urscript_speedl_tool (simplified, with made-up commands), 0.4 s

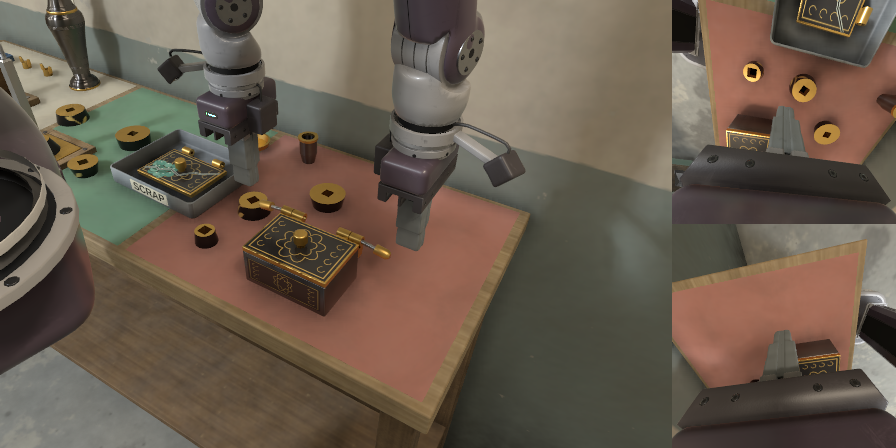R 94 378 441, 1 100 1, -51 1 -86, 0. L -112 380 567, 0 100 0, 51 0 86, 0. Base. Camera 1272, 1 63 77, 100 -2 0

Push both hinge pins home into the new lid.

right: speedl(in_tool([-0.009, 0.000, 0.073, 0.00, 0.00, 0.00]), a=5)
right: rq_move(255)
left: speedl(in_tool([-0.003, -0.002, 0.072, 0.00, 0.00, 0.00]), a=5)
left: rq_move(255)
set_base([0.000, 0.000, 0.000])
